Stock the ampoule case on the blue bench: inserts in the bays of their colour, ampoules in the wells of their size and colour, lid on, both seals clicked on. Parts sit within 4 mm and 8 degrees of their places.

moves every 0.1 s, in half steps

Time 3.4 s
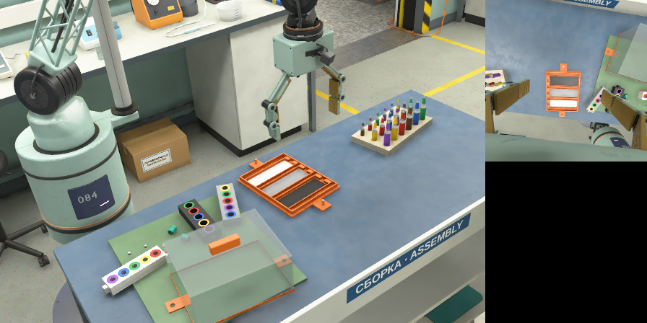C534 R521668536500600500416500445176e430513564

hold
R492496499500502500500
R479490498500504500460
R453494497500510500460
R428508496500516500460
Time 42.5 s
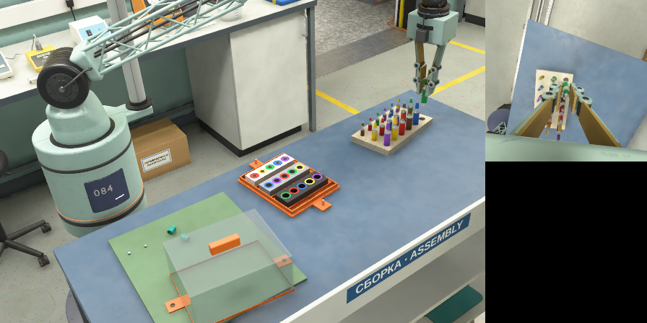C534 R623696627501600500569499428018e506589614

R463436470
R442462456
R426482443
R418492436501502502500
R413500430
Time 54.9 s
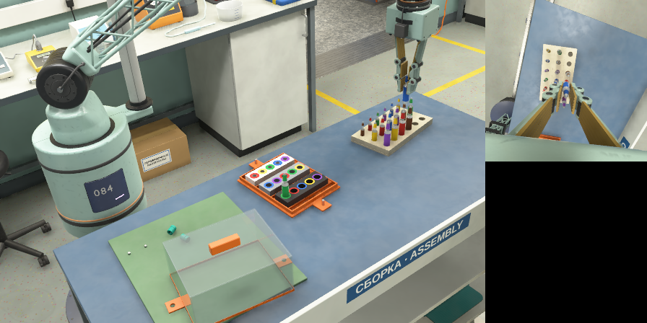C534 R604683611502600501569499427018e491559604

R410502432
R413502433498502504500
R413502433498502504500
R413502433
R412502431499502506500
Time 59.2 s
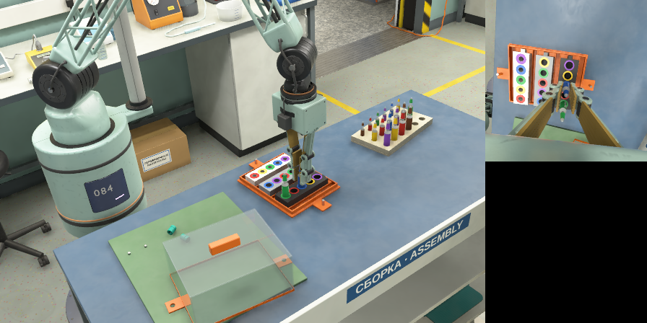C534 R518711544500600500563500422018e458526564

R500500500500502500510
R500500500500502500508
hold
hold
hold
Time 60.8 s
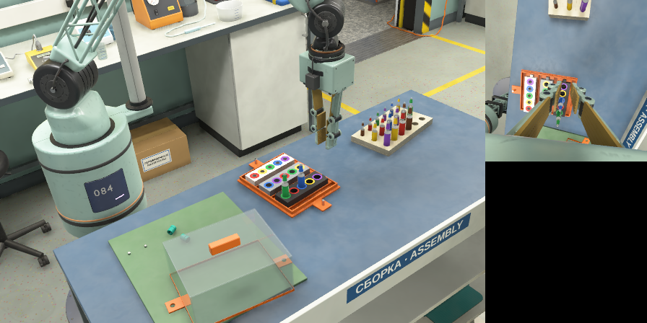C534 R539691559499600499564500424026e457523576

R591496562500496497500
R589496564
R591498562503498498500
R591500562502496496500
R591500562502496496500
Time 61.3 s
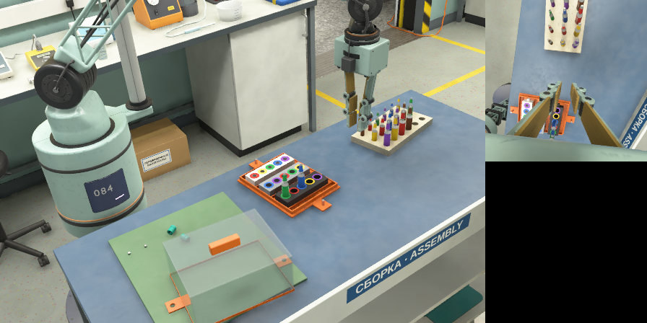C534 R563689576499600499567500426026e470534585

R590502565502496496500
R588506562
R583512558500498497500
R569520546
R544528530502498496500
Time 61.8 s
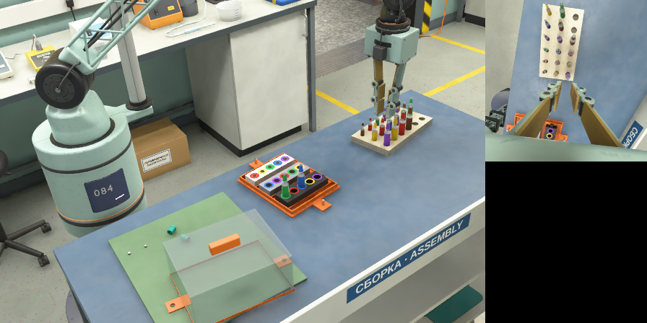C534 R585691592498600499569501427026e484548594

R519528513
R508520504
R500514500
R499506498500500497500
hold
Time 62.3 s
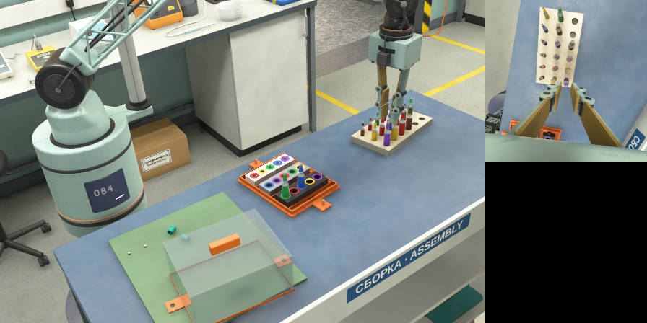C534 R587696593499600500569500428026e486551595

hold
hold
hold
R500516500
R500534500
R498554501
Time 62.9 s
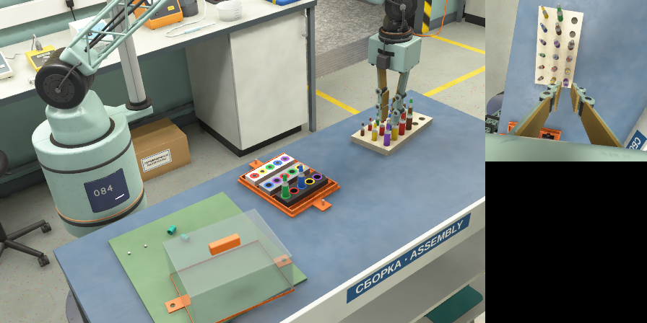C534 R588699593500600500569500428026e487553595

R497562500
R500556500
R500542500
R500524500
R500512500
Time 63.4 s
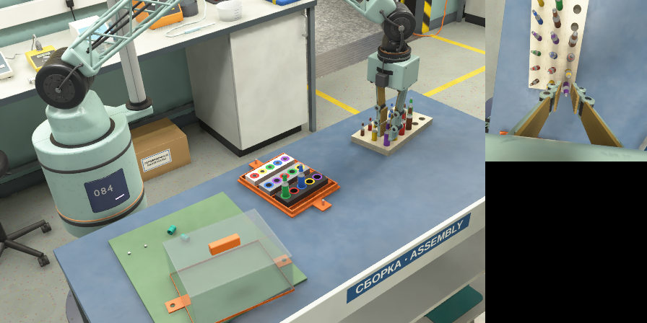C534 R587712593499600500569500428026e492559595

hold
hold
hold
R500500500500500500489
hold
hold
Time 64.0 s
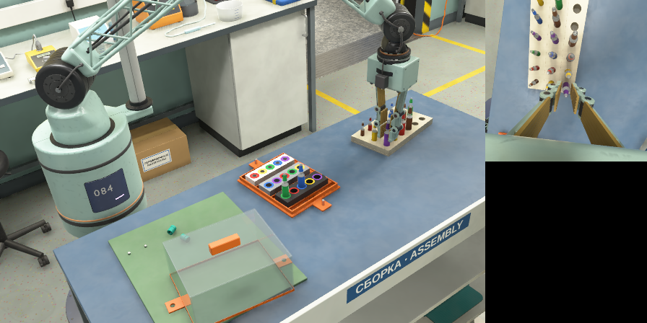C534 R587712593500600500569500428026e492559595

hold
hold
hold
R500500500500500500496
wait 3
R500484500
R498466497
R486450491
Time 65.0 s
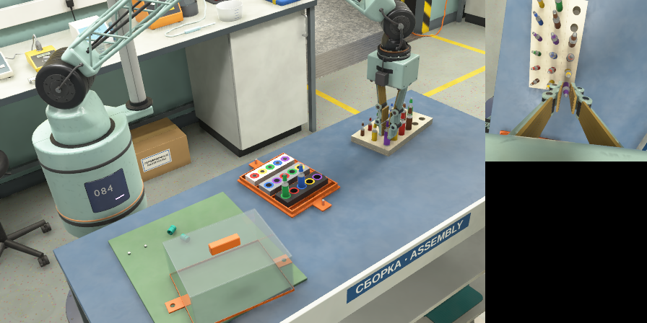C534 R587709593500600500569500428018e490557594

R470450480
R444458464500502500500
R426468450501504502500
R416478443
R414486441501504504500
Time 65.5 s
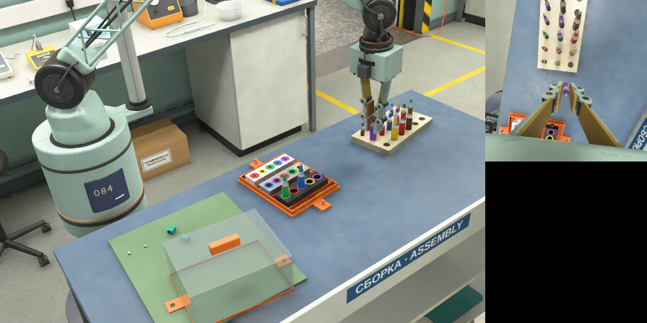C534 R572699583502600500568499426018e478541588

R414490441
R414492441498504504500
R412494441498504504500
R413496440498504504500
R413500440
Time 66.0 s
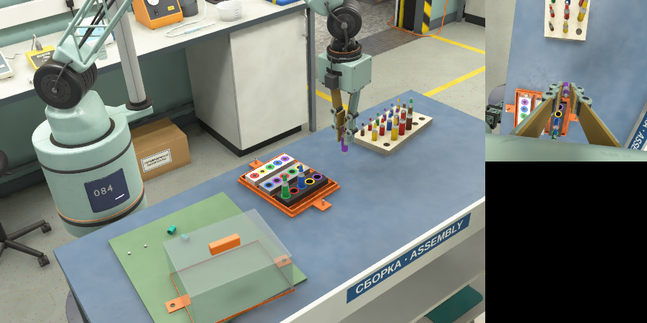C534 R549697567502600500565499424018e464529579

R414504441499504506500
R424508447
R434516454498502504500
R459524471
R481528487
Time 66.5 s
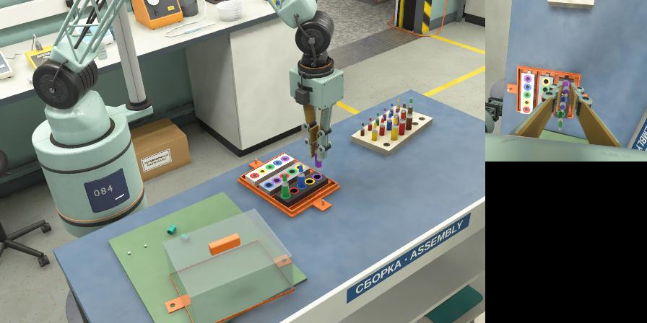C534 R530700554501600500563499423018e457524571

R498524497
R500514500
hold
R500502500
hold
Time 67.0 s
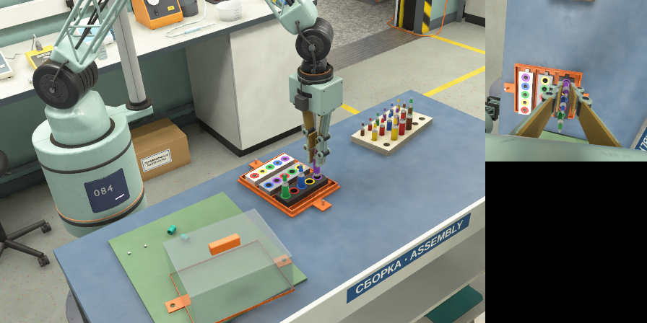C534 R530704554500600500563500423018e459526571

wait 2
R501502502
R502506499
R502510499
R500512500
R500512500
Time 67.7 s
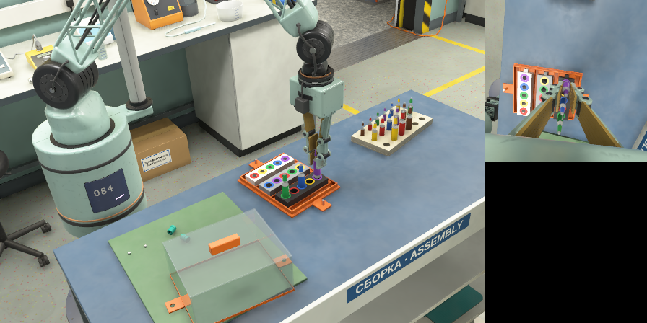C534 R530706554500600500563500423018e461527571

R500510500
R500510500
R500510500
R500512500
R500512500
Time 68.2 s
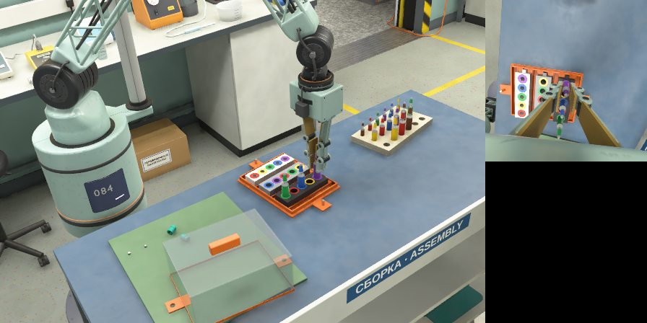C534 R530708554500600500563500423018e462529570

R500512500
R500510500
R500508500
hold
hold
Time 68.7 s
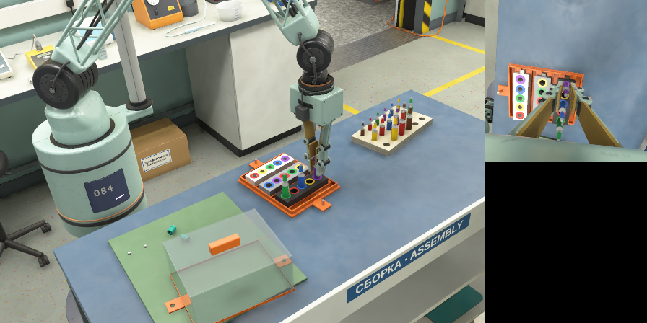C534 R530711554500600500563500423018e464530570

hold
R500500500500502500510
R500500500500502500508
hold
hold
hold
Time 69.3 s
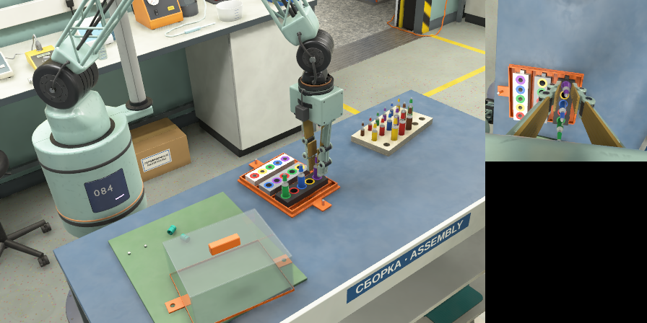C534 R530711554500600500563500422028e464530570

hold
R500490500
R500474500
R504454505
R512436509
